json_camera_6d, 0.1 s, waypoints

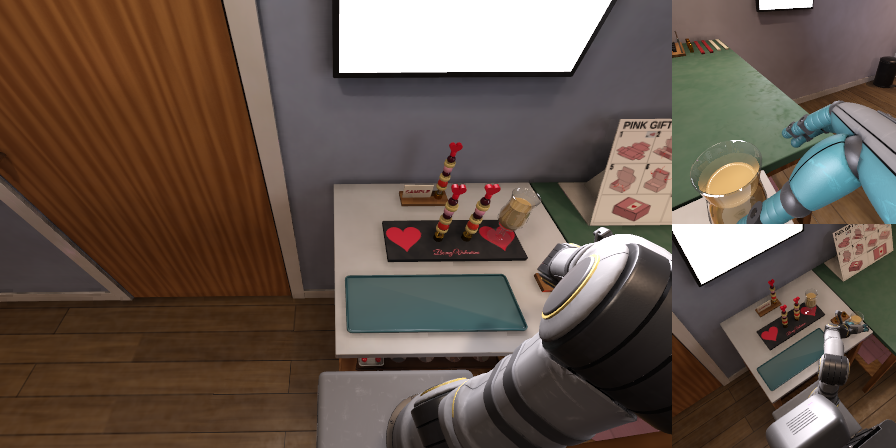R 529 140 560, 54 11 84, 65 58 -49, 80, tips 12 -7 104, 17 86 105, 4 86 105. Base. Head -1 50. Camera 696, 0 -65 -76
{"arm": {"position": [0.529, 0.140, 0.560], "rotation": [0.538, -0.809, -0.237, 0.651, 0.577, -0.493], "gripper": 0.080, "thumb": [0.012, -0.007, 0.104], "index": [0.017, 0.086, 0.105], "middle": [0.004, 0.086, 0.105]}, "base": [0.000, 0.000, 0.000], "head": [-0.012, 0.865]}

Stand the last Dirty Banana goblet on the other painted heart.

{"arm": {"position": [0.552, 0.145, 0.596], "rotation": [0.537, -0.810, -0.236, 0.654, 0.576, -0.491], "gripper": 0.080, "thumb": [0.012, -0.007, 0.104], "index": [0.017, 0.086, 0.105], "middle": [0.004, 0.085, 0.105]}, "base": [0.000, 0.001, 0.000], "head": [-0.016, 0.865]}
